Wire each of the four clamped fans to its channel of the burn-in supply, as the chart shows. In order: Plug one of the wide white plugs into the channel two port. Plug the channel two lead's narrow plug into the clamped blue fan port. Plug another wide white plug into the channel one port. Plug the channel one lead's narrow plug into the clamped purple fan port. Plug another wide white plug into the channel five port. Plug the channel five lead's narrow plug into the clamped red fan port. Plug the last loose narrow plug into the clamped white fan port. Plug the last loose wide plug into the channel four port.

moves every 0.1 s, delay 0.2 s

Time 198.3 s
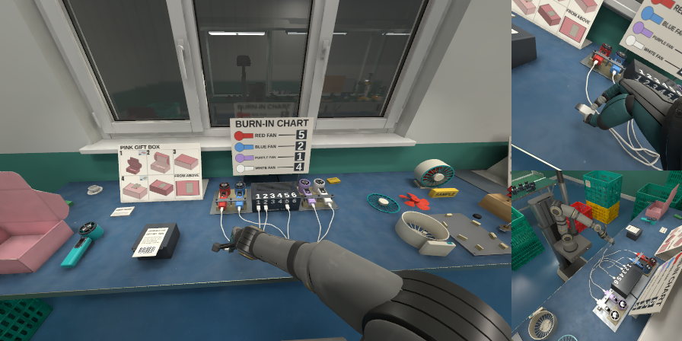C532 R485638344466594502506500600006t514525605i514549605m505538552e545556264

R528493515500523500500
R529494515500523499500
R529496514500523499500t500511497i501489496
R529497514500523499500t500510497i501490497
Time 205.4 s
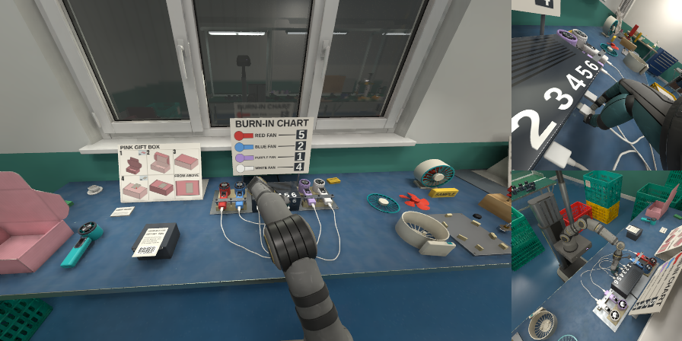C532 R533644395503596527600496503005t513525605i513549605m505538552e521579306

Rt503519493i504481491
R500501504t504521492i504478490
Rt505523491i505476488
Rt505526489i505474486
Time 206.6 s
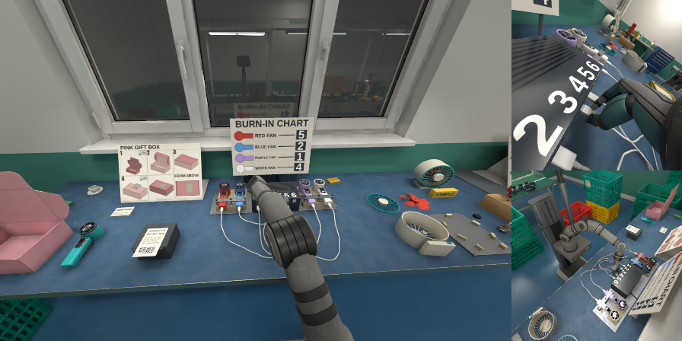C532 R533644396504596527600496500004t511527604i513549605m505538552e522580308

R499501506i509463475
R499502507
R498502507501501501500
R498501508t511535480
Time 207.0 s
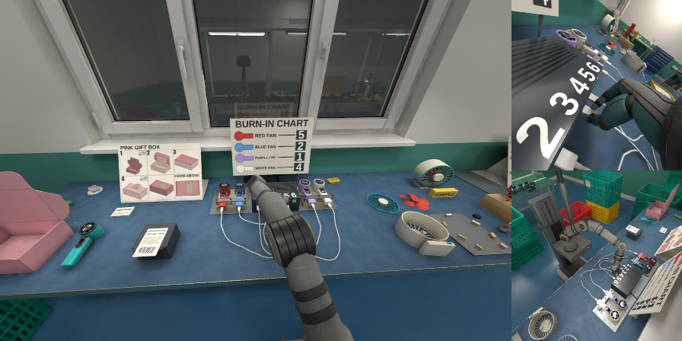C532 R533644397505596526600495499003t510528604i513549605m505538552e522581309

R497501507
R498501506e503505505
Re505503505
R499502506
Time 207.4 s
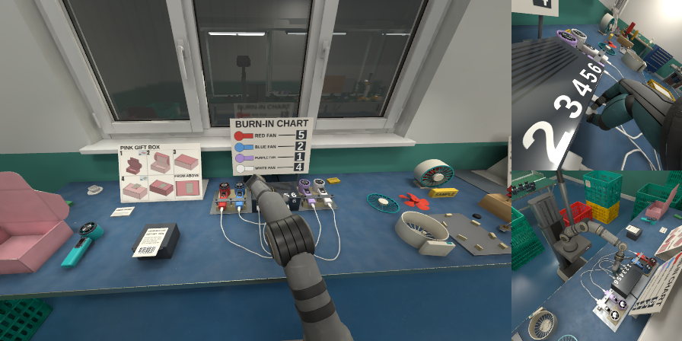C532 R533644398504596527600496498003t510529604i513550605m505538552e522583310

hold
hold
hold
hold
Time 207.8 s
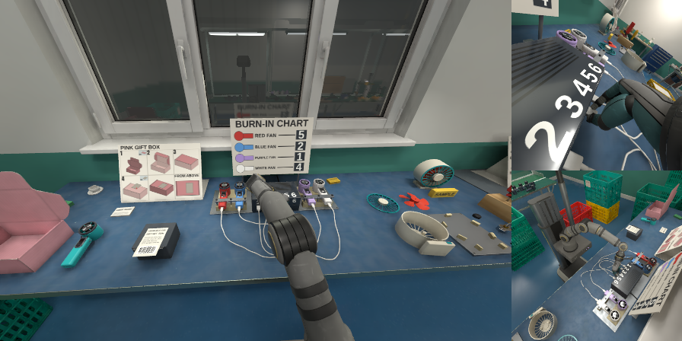C532 R530636396505596527600496497003t510529604i513550606m505538552e520575308

R499501504t512535480i509463475
R500500502
hold
R500500501
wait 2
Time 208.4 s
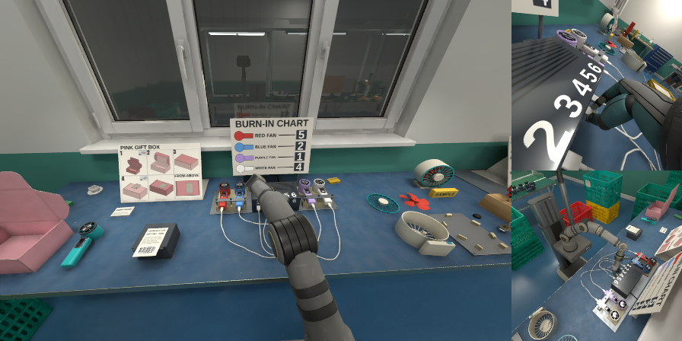C532 R533644398504596527600496498003t511528604i513550605m505538552e523582310

hold
R500500503500500500500t509528487i507470483
Rt503510497i502489496
Rt500499500i500501500
Rt500499500i500501500
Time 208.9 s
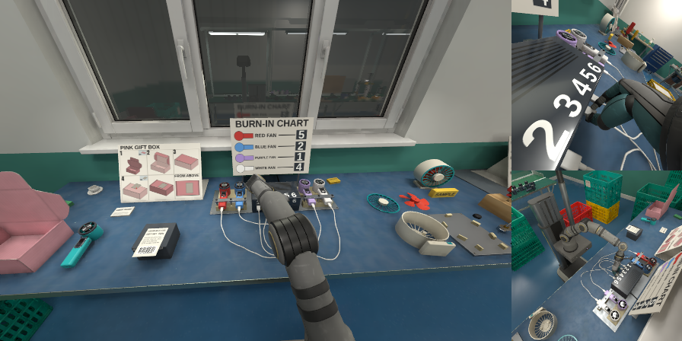C532 R533644398504596527600496498004t511528604i513550606m505538552e523582310

R501500502t501498500i500501500
Rt501498500i500501500
Rt501495500i500504499m500500501
Rt501496500i500505499m500497503
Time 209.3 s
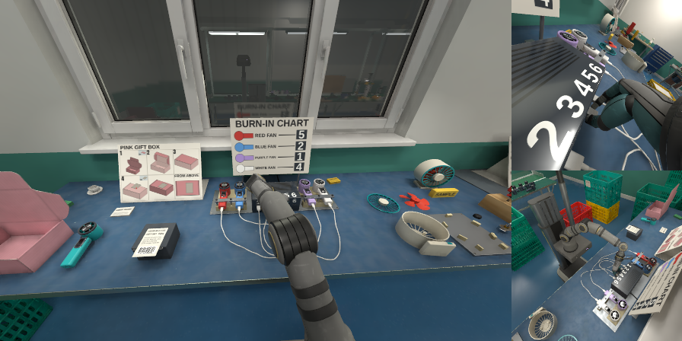C532 R533644398504596527600496498008t511525604i513553606m505538552e524582310

Ri500503499m500498506
Ri500501500m500500505
R501498500t501500500m500500505
R501493499m500500502
